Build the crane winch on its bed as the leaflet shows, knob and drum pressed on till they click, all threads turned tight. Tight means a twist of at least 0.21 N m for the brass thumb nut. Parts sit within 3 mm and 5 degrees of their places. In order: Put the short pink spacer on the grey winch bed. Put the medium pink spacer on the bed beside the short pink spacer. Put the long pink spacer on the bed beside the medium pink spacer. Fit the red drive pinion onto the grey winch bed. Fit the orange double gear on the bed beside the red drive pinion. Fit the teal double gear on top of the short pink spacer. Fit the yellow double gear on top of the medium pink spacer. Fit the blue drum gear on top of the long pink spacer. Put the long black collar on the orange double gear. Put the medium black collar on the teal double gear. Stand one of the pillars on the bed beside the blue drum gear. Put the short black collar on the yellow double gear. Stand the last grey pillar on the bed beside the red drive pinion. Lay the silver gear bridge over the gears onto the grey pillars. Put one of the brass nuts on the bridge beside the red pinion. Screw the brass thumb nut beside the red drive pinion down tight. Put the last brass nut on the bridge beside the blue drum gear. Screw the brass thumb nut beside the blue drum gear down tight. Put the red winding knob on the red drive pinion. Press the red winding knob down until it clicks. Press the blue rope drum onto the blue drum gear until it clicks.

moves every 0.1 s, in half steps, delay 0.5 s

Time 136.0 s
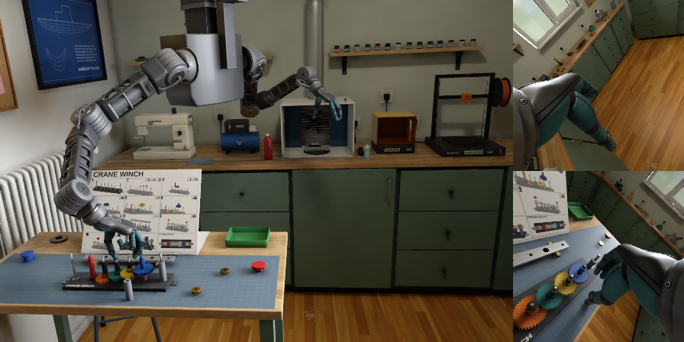C516 R403633513500600501598500519037t515521624i524573625m506573625r490541566e367548582 L578573724501600500419501558096t515512623i521394624m504394625r487393622e490563782

hold
hold
hold
R500516500
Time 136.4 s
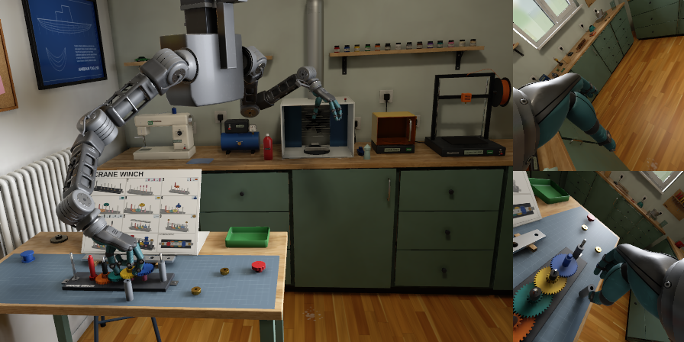C516 R404640507500600501600500494037t515521624i524573625m506573625r490541566e369552583 L578573724501600500419501558096t515512623i521394624m504394625r487393622e490563782

R499530499
R499534499
R499530499
R499524501
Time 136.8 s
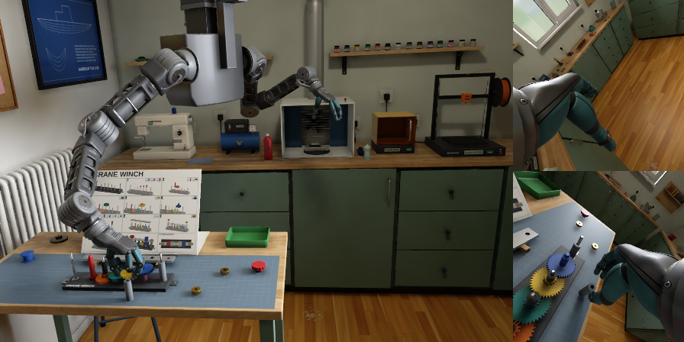C516 R404640506500600500600500490037t515521624i524573625m506573625r490541566e369553584 L578573724501600500419501558096t515512623i521394624m504394625r487393622e490563782

R500518500
R500510500
hold
hold
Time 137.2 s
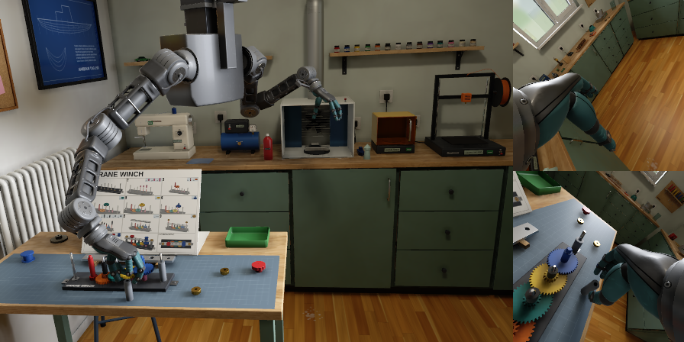C516 R404647506501600500600499490037t515521624i524573625m506573625r490541566e374556582 L578573724501600500419501558096t515512623i521394624m504394625r487393622e490563782

hold
Rt500504500i500495500m500495500
Rt500511500i500489500m500489500
Ri500489500m500489500
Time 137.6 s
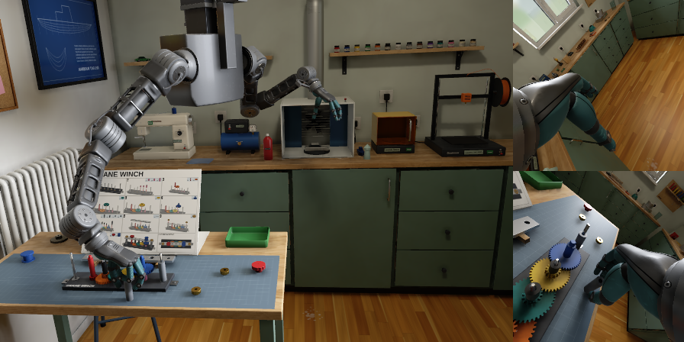C516 R404649506501600500600499491037t515521624i524573625m506573625r490541566e375557581 L578573724501600500419501558096t515512623i521394624m504394625r487393622e490563782

Rt499500500i499500500m500499500
Rt500505499i499498499m500498499r500500499
Rt500502500i500497500m500498500r500500501
Ri500497501r500500501
Rt500498500i500502500m500501500
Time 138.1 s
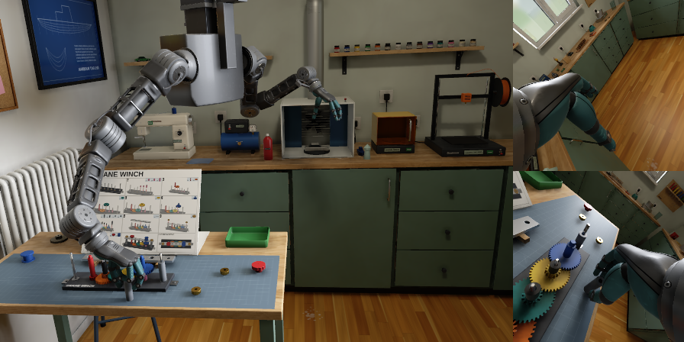C516 R404649506501600500600499490022t516528624i524565625m506565625r490541566e375557581 L578573724501600500419501558096t515512623i521394624m504394625r487393622e490563782

Rt500506499i500500499m500499499r500500499
R500502500t501513497i499494498m500494498r500500497
R500500500t501516495i499492498m500492497
R500490500i499492498r500500497
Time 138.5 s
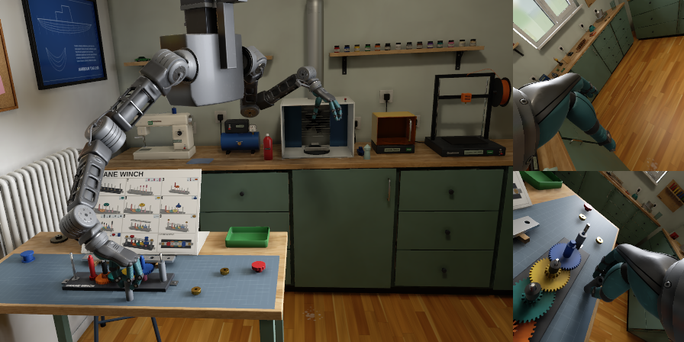C516 R404649506501600500600499490016t515531624i524562625m506561625r490540566e375557581 L578573724501600500419501558096t515512623i521394624m504394625r487393622e490563782

R499480501i499492497m500493497r500500497
R496468501500504500500r500500497e471476510
R490458507500508500500r500500497
R469452517500510500500i499492498r500501497
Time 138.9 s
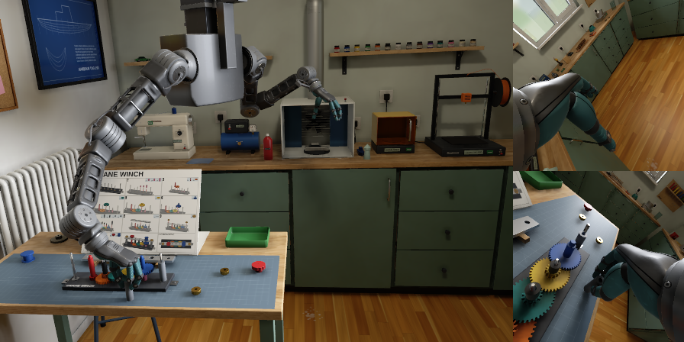C516 R404649506501600500600499491012t515534624i523562625m506560624r490541564e375557581 L578573724501600500419501558096t515512623i521394624m504394625r487393622e490563782

R450450528500512500500
R434452537501512499500r500501497
R428454540501512499500
R424456541500512500500
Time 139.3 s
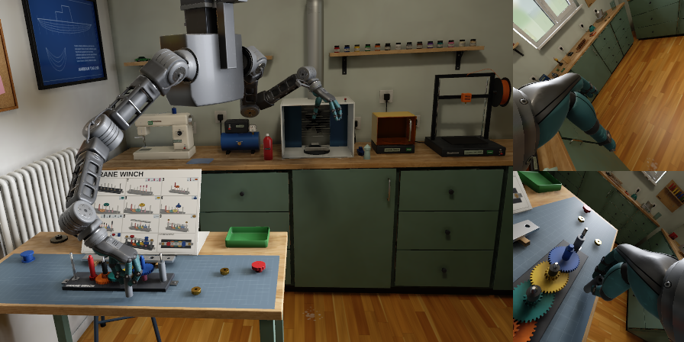C516 R403644506500600500599500488012t515534623i524561625m507560624r490541561e369553584 L579573724501600500419501558096t515512623i521394624m504394625r487393622e490563782

R424456541500512500500r500501499e478502571
R423458542500512500500e496526576
R423462542501514499500e506534573
R420466542500514500500e512536562
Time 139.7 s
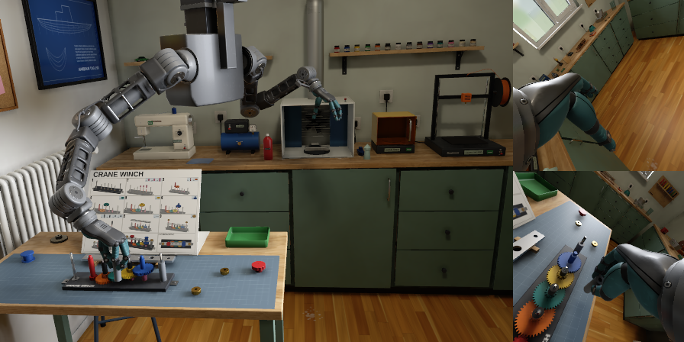C516 R392633513500600500598500480012t515534623i524561625m507560624r490542557e359547595 L578573724501600500419501558096t515512623i521394624m504394625r487393622e490563782

R420474542501512501500e510526550
R428488540501512501500e504508537
R440500532500512500500
R461510519500510500500
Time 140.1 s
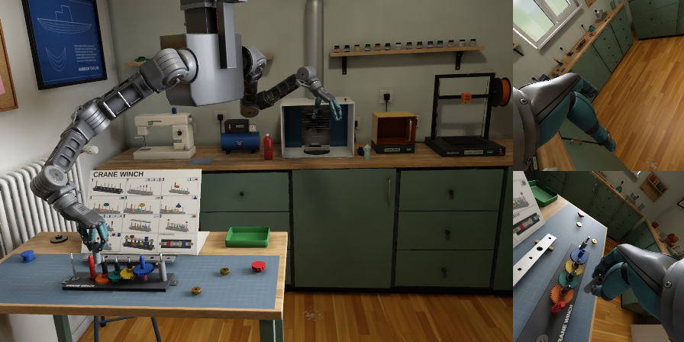C516 R373623523500600500595499469012t515534623i524561625m507560624r490543556e356549611 L578573724501600500419501558096t515512623i521394624m504394625r487393622e490563782

R482518510503508500500
R496514501
R500506500500502500500
R500500500
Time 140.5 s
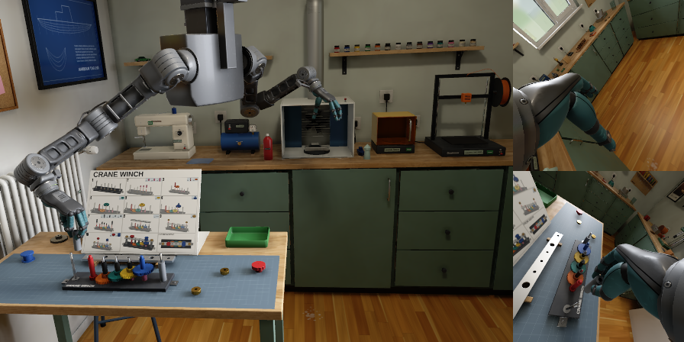C516 R357620531500600499592500461012t515534623i524561625m507560624r490543556e357553620 L578573724501600500419501558096t515512623i521394624m504394625r487393622e490563782

hold
hold
R496502498500500497500
R492506500499500493500
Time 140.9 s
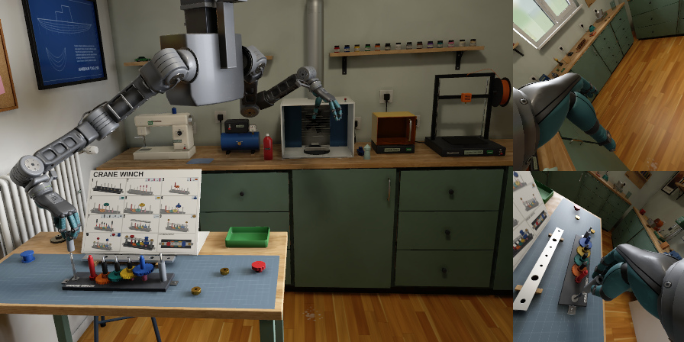C516 R355622532500600501590500457012t515534623i524561625m507560624r490543556e358553621 L578573724501600500419501558096t515512623i521394624m504394625r487393622e490563782

R494510500t502514496
R497512500
R500512500
R500512500
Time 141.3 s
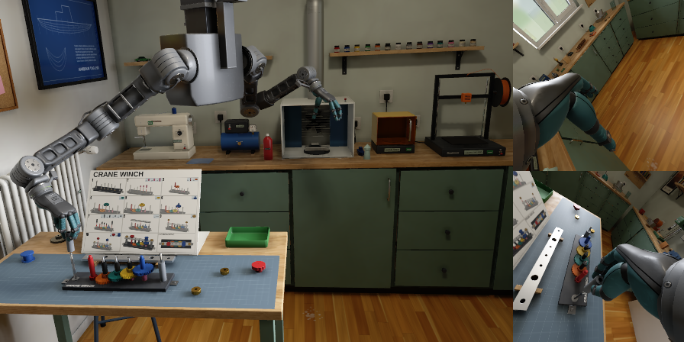C516 R355622532500600500590500457012t515534623i524561625m507560624r490543556e358553620 L578573724501600500419501558096t515512623i521394624m504394625r487393622e490563782

hold
hold
Rt501513496m499494498
R500500500
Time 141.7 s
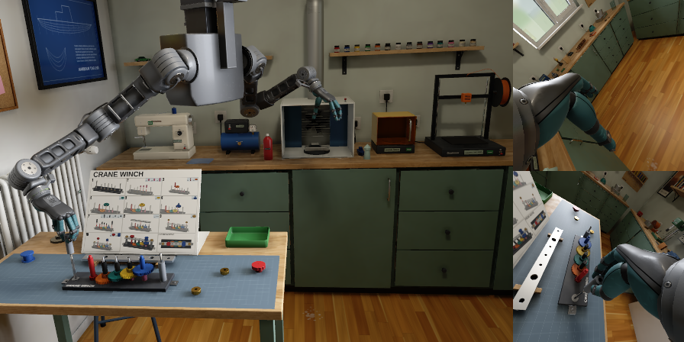C516 R354625532504600500590497457012t516534624i524561625m507560624r490543556e359554619 L578573724501600500419501558096t515512623i521394624m504394625r487393622e490563782

hold
Rt501512496m500495498
hold
Rt501511496
